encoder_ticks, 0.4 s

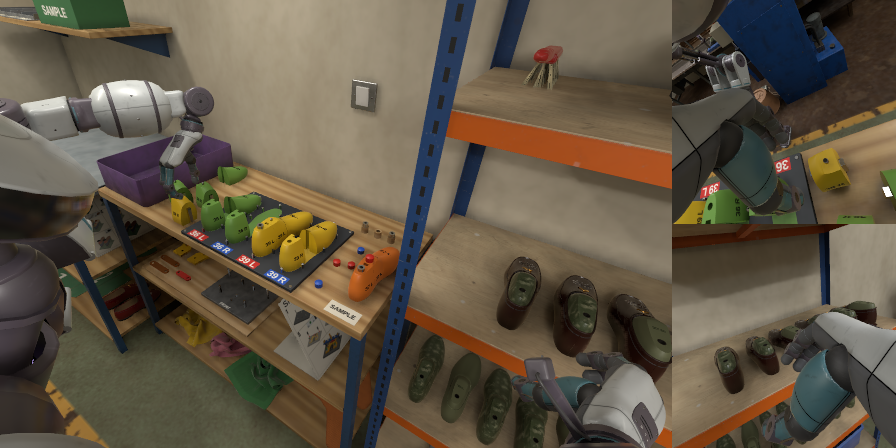R joints 72 80 -36 131 -132 49 -86, 689 -281 1082, 39 58 -72, 90 -38 19, 80, tips 21 8 153, 30 108 155, 6 108 154. L joints 91 99 -60 97 113 -115 -143, 403 701 994, 9 6 -99, 82 57 10, 66, tips 22 -15 153, 30 -102 154, 6 -102 154. Torso joints 390. Base. Camera 268 -335 1514, 47 68 -57, 84 -54 4
2872,2953,1639,3542,551,2601,1070,80,21,8,153,30,108,155,6,108,154,3079,3177,1360,3146,3331,740,422,66,22,-15,153,30,-102,154,6,-102,154,390,0,0,2048

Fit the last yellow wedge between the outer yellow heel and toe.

2871,2952,1638,3540,551,2600,1069,80,22,8,153,30,108,155,6,108,154,3048,3201,1344,3136,3269,759,269,72,22,-12,153,29,-103,154,6,-103,154,390,0,0,2048
